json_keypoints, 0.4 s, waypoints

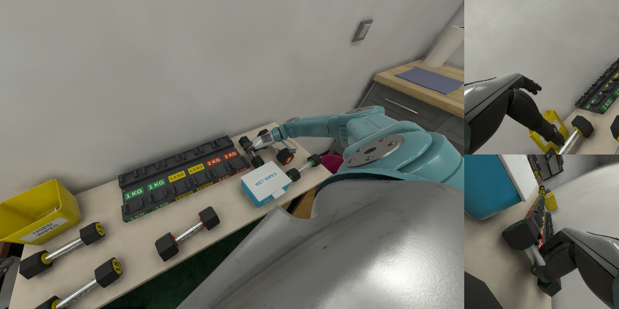R 442 -489 27, 48 7 -87, 34 90 26, 18, tips 15 30 124, 21 62 125, 4 63 125. L 422 261 186, 61 -43 -67, -55 38 -74, 96, tips 15 12 123, 21 -106 124, 4 -106 125. Base. Head -43 49. Camera 106 -53 622, 48 -45 -75, -68 -73 0
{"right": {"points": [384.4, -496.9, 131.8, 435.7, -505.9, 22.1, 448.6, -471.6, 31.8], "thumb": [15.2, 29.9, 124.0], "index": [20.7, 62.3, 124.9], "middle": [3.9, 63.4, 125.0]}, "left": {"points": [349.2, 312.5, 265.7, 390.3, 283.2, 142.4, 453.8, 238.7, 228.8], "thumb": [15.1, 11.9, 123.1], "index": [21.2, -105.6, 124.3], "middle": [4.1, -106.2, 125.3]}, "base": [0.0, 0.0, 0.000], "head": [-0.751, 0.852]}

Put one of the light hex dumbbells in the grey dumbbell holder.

{"right": {"points": [392.8, -470.4, 185.1, 448.6, -469.2, 78.3, 456.2, -448.7, 84.9], "thumb": [16.7, 50.1, 117.2], "index": [20.5, 49.5, 120.9], "middle": [4.1, 57.8, 123.0]}, "left": {"points": [349.0, 312.6, 265.8, 390.1, 283.2, 142.5, 453.6, 238.7, 228.9]}, "base": [0.0, 0.2, 0.000]}
